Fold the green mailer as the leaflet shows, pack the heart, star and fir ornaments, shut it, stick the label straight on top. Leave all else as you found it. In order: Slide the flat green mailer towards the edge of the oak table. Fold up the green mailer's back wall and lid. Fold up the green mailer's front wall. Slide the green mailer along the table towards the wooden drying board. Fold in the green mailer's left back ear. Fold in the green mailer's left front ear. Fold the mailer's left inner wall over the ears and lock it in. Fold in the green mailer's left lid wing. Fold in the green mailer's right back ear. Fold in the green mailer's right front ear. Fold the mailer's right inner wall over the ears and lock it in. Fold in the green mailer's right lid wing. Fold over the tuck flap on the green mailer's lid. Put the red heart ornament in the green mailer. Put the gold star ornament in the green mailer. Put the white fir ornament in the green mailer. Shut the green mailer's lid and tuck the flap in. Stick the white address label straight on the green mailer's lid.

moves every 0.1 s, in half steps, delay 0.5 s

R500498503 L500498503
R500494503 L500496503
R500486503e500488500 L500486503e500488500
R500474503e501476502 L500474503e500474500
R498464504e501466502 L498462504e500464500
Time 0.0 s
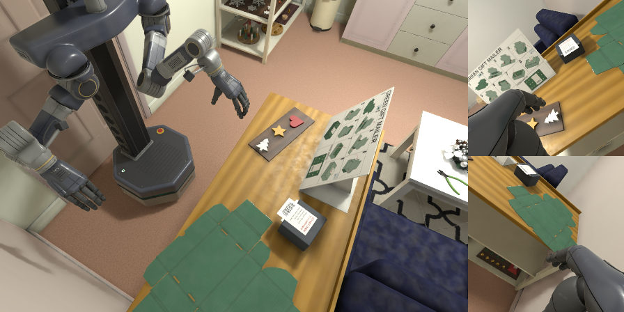C558 R392691340500600500586500449096t515488623i521606624m504606625r487607622l472604602e327697380 L499678415500600500414500551096t515512623i521394624m504394625r487393622l472396602e427680448

R498454504e500458497 L498456504e502458499
R500448503e501452494 L500448503e503454498
R501452502e502456496 L500454503e502456499
R500456503e502458499 L500456503e500458500
R500456503e500460500 L500458503e500458500
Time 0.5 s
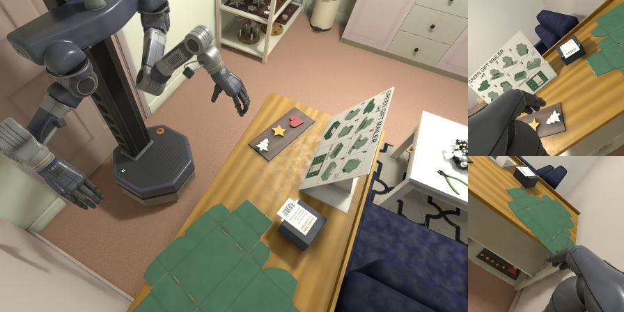C558 R392687340500600500586500449096t515488623i521606624m504606625r487607622l472604602e327694379 L499674415500600500414500551096t515512623i521394624m504394625r487393622l472396602e427677448

R498456501e500458500 L500458503e500458500
R500458503e500460500 L500458503e500460500
R498462504e501464502 L500462503e500462500
R498460504e501462502 L498462504e500462500
R500456503e500458500 L498458504e500460500
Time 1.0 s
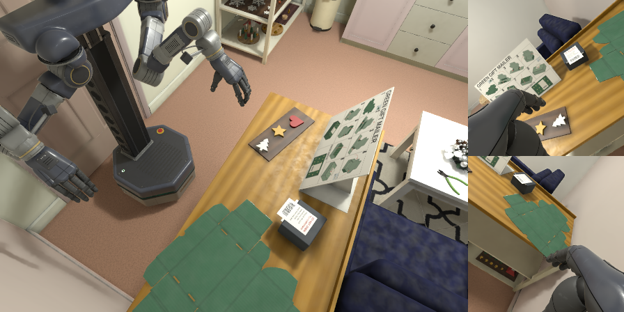C558 R392674340500600500586500449096t515488623i521606624m504606625r487607622l472604602e327682379 L499661415500600500414500551096t515512623i521394624m504394625r487393622l472396602e427665448

R500456503e500458500 L500454503e502458499
R500458503e500460500 L500456503e500458500
R500458503e500460500 L500460503e500460500
R500458503e502460499 L500460503e500460500
R500462503e501464502 L501462504e500462500
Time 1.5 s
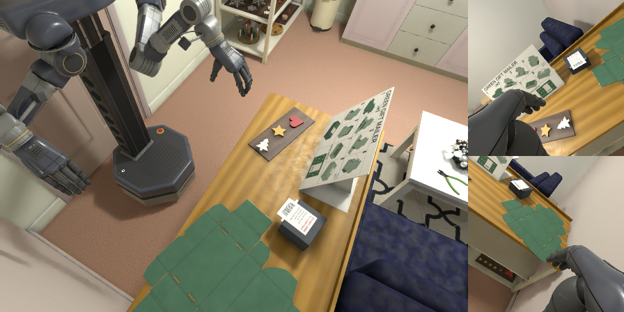C558 R392663340500600500586500449096t515488623i521606624m504606625r487607622l472604602e327671379 L499650415500600500414500551096t515512623i521394624m504394625r487393622l472396602e427654448

R500472503e500472507 L499472506e497470502
R498484504 L498486504
hold
R500498503
hold
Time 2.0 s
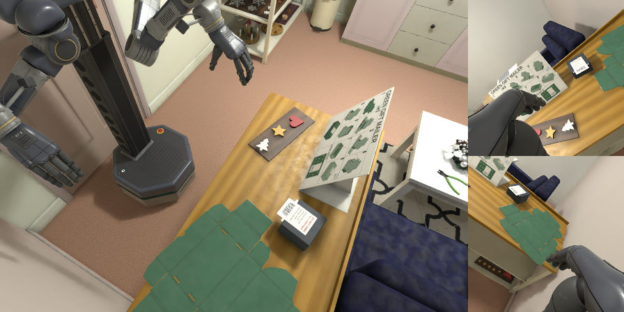C558 R392651340500600500586500449096t515488623i521606624m504606625r487607622l472604602e327659379 L499638414500600500414500551096t515512623i521394624m504394625r487393622l472396602e427642448

hold
hold
L501498504
L508504504502504499500
L521516505502508496500e525518507
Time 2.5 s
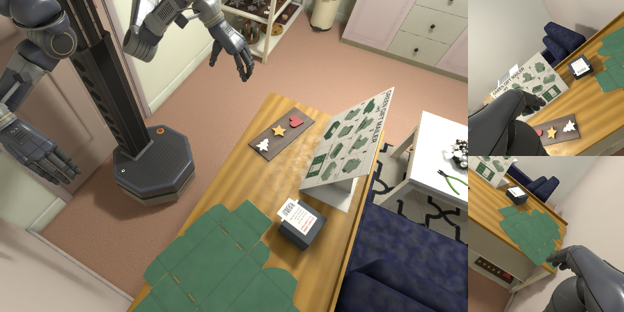C558 R392649340500600500586500449096t515488623i521606624m504606625r487607622l472604602e327655379 L499636415500600500414500551096t515512623i521394624m504394625r487393622l472396602e427638448

L535528507504514495500e542534514
L548542512508520494500e554544520
L559558519511524495500e566552529
L563572526509528496500e572560541
L563584536510532497500e572566554
L560596545510534500500e570568565
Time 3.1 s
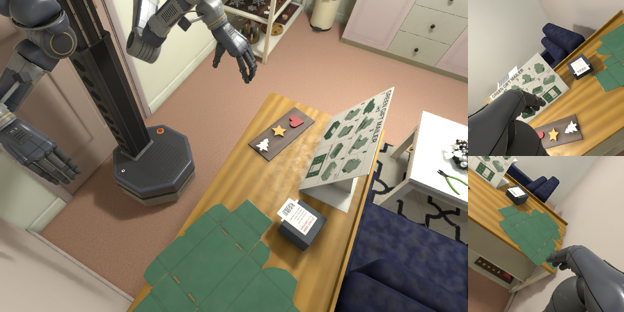C558 R392649340500600500586500449096t515488623i521606624m504606625r487607622l472604602e327655379 L502638415502600502416501554096t515512623i521394624m504394625r487393622l472396602e429640448

L552606554508534504500e563568573
L542610561506532508500e552564578
L530606565503530510500e540558579
L516600563499528513500e528552576
L505588558497524512500e516544570
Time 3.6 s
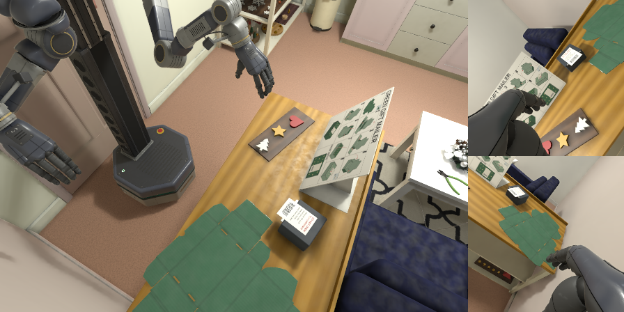C558 R392649340500600500586500449096t515488623i521606624m504606625r487607622l472604602e327655380 L519658422507599511433496575096t515512623i521394624m504394625r487393622l472396602e447655458

L499572550494520512500e509534560
L497554540494514509500e504524546
L497536527495508506500e501516529
L498518514e501508514
hold
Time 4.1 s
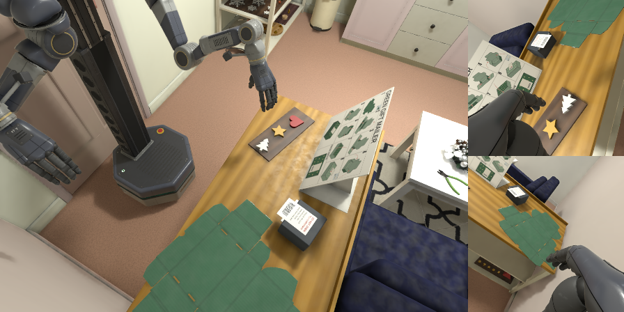C558 R392649340500600500586500449096t515488623i521606624m504606625r487607622l472604602e327655380 L528687438502599514459488590096t515512623i521394624m504394625r487393622l472396602e460672480

L497498502500500500500
hold
L500498503
hold
R502498503
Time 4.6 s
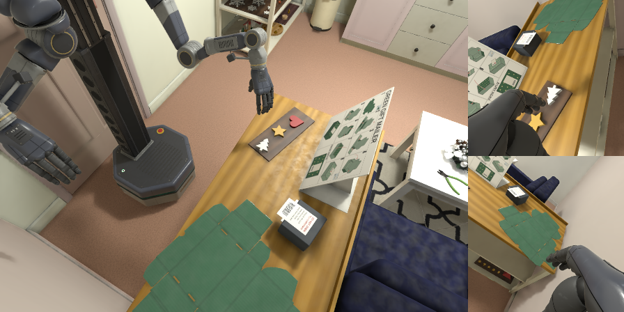C558 R392649340500600500586500449096t515488623i521606624m504606625r487607622l472604602e327655380 L527699445497599510468490594096t515512623i521394624m504394625r487393622l472396602e461679491

R510496500499498498500
R518496497496498498500e517506490
R524496495495496496500e527510486
R531494495496494495500e531508482
R540494493496494495500e539508479
R547494493494494495500e549514479
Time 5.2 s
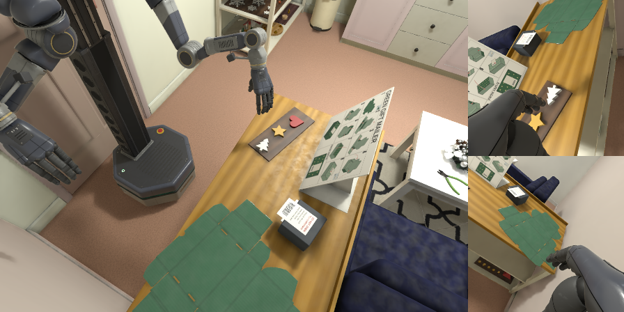C558 R392648340500600500586500450096t515488623i521606624m504606625r487607622l472604602e327655379 L527698445497599510468489594096t515512623i521394624m504394625r487393622l472396602e461679491

R554494493494494495500e556518479
R562496494495492494500e562518480
R568498498496490491500e570520484
R573498501496490491500e575520487
R578502505497492492500e580520491
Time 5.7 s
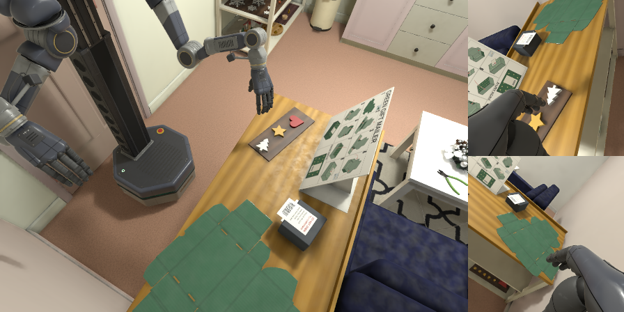C558 R401648337504600497589495454096t515488623i521606624m504606625r487607622l472604602e334657375 L527698445497599510468489594096t515512623i521394624m504394625r487393622l472396602e461679491

R584506510498492494500e584520496
R586510516498490494500e587522504
R588514522501490494500e588524512
R590520531502490496500e589522520
R590524538503488498500e587522528
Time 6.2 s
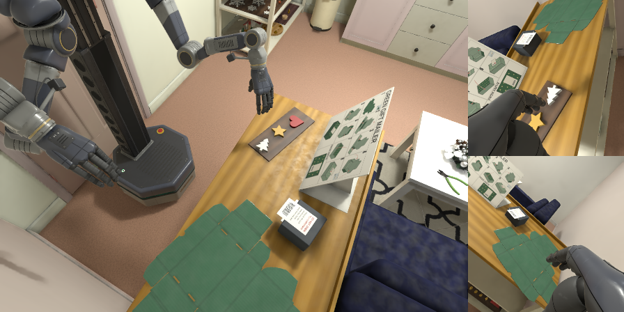C558 R420647335511599493591487462096t515488623i521606624m504606625r487607622l472604602e352662371 L527698445497599510468489594096t515512623i521394624m504394625r487393622l472396602e461679491

R589530544504488499500e584522538
R585536549504490502500e579522544
R582540554504492502500e574524550
R576542556504494502500e566522556
R570544558505496504500e559520561
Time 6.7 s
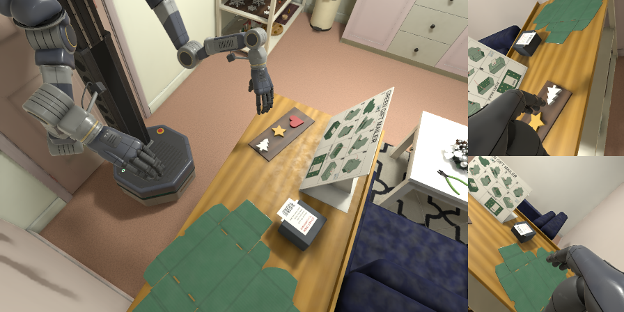C558 R446652341516599496594484470096t515488623i521606624m504606625r487607622l472604602e376669373 L527698445497599510468489594096t515512623i521394624m504394625r487393622l472396602e461679491

R564548557505500506500e551518564
R557552558503502508500e544518564
R550552558503502508500e534518564
R541554557503502508500e529516563
R533554555501502509500e522514561
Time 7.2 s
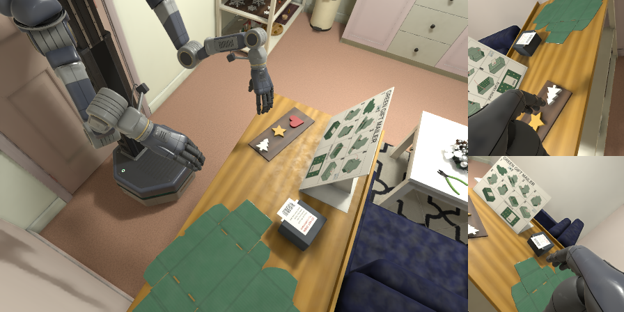C558 R469663355514599503597487477096t515488623i521606624m504606625r487607622l472604602e397675385 L527698445497599510468489594096t515512623i521394624m504394625r487393622l472396602e461679491

R526552553500502510500e516512555
R518550549498502511500e510510552
R513548545498500511500e507508547
R509544543497500510500e503508542
R507538537497500510500e501508536
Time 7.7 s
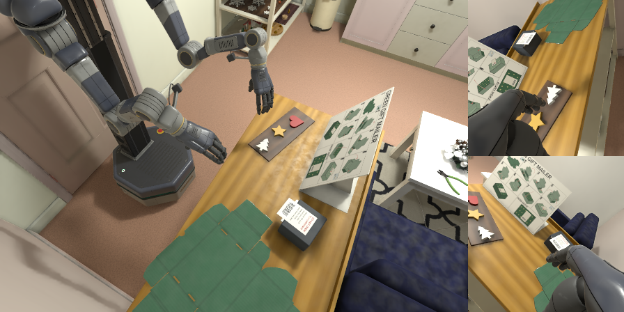C558 R483678371506600506597496476096t515488623i521606624m504606625r487607622l472604602e408680403 L527698445497599510468489594096t515512623i521394624m504394625r487393622l472396602e460679491

R504534532497500510500e500506530
R500528527498500507500e499504526
R498522521498498504500e497504520
R498514514498498504500e499502513
R499508508
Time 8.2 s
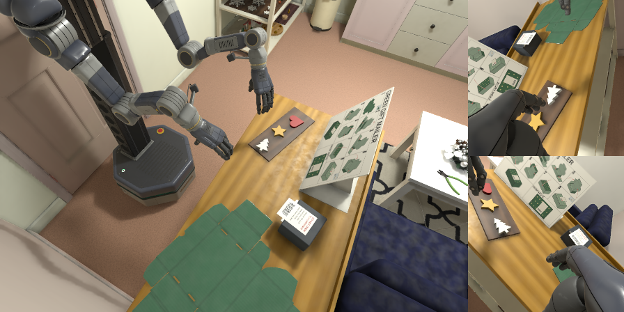C558 R487692383496600505597505475096t515488623i521606624m504606625r487607622l472604602e410683417 L528698445497599510468490594096t515512623i521394624m504394625r487393622l472396602e461679491

R498502504
hold
hold
hold
hold
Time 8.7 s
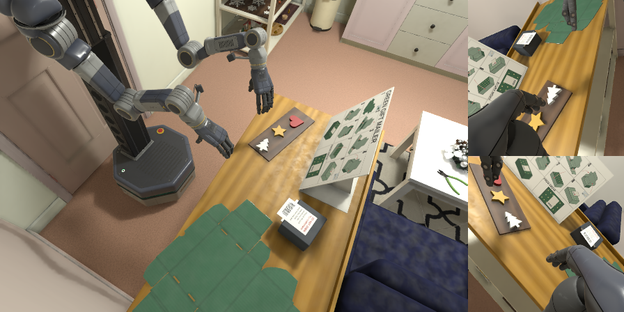C558 R487698389490599503596510476096t515488623i521606624m504606625r487607622l472604602e410685424 L527698445497599510468490594096t515512623i521394624m504394625r487393622l472396602e461679491

hold
R496496501
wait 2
R498500501
hold
E495502
E477510
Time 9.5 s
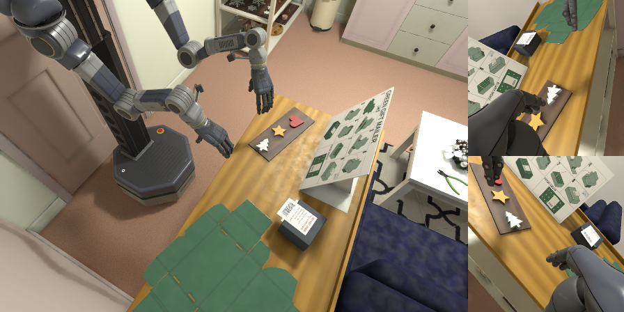C558 R487698389490599503596510475096t515488623i521606624m504606625r487607622l472604602e410685424 L528698445497599510468490594096t515512623i521394624m504394625r487393622l472396602e461679491

E447523
E413537
E384549
E366556
E361558
E369555
E390547
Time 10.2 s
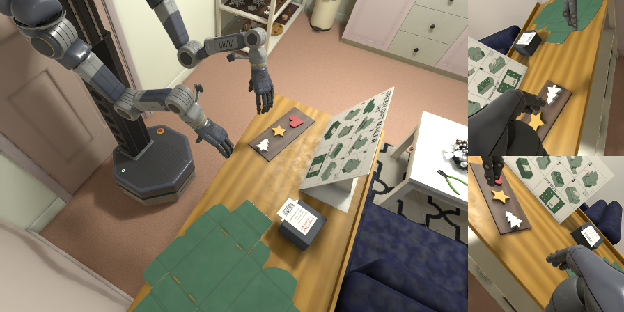C558 R487698389490599503596511476096t515488623i521606624m504606625r487607622l472604602e409685424 L528698445497599510468490594096t515512623i521394624m504394625r487393622l472396602e461679491

E422533
hold
hold
hold
hold
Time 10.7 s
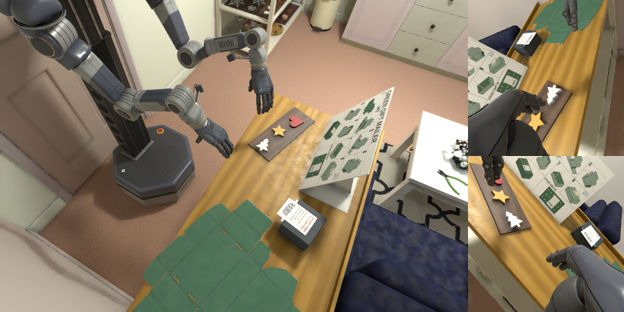C558 R487698389490599503596511476096t515488623i521606624m504606625r487607622l472604602e409685424 L527698445497599510468490594096t515512623i521394624m504394625r487393622l472396602e461679491

hold
hold
hold
B501499500
B504494499
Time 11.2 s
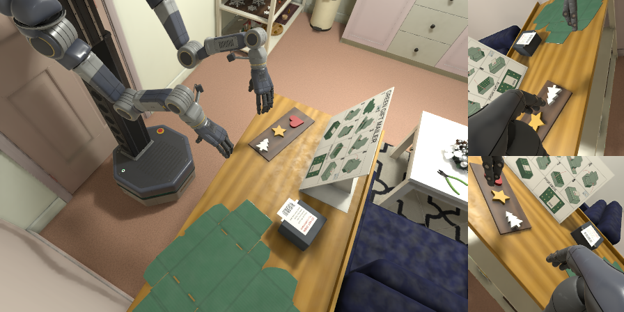C558 R487698389490599503596511476096t515488623i521606624m504606625r487607622l472604602e409685424 L528698445497599510468490594096t515512623i521394624m504394625r487393622l472396602e461679491

B508485497
B513476495
B518468493
B523461491
B526455490
B528451489
B530447488
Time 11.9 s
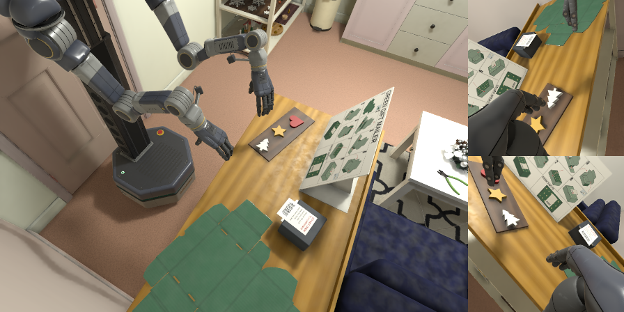C558 R487698385490599502596511475096t515488623i521606624m504606625r487607622l472604602e409685421 L527698441497600509469490594096t515512623i521394624m504394625r487393622l472396602e461679487

B532444487
B533442487
B533442487
B532443488
B531446488
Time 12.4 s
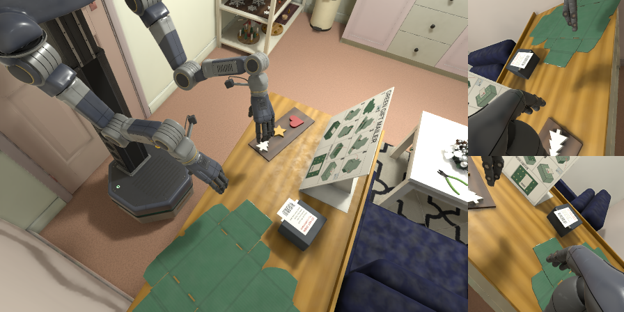C558 R482698352490599503595511471096t515488623i521606624m504606625r487607622l472604602e407685394 L525698407497599510472490596096t515512623i521394624m504394625r487393622l472396602e460679459

B529450489
B526455490
B522461492
B519468493
B514476494
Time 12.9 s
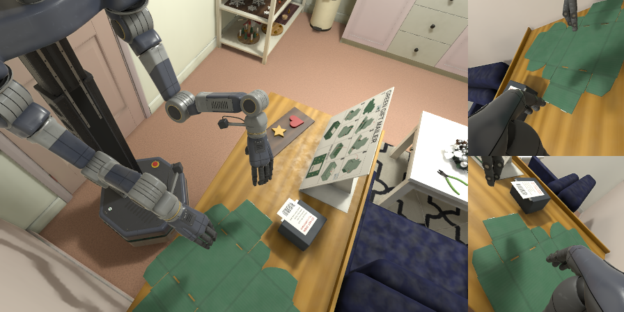C558 R474699310490599504594511467096t515488623i521606624m504606625r487607622l472604602e401685356 L520698362498599510477489597096t515512623i521394624m504394625r487393622l472396602e458679418

B509484496
B504493499
hold
hold
hold
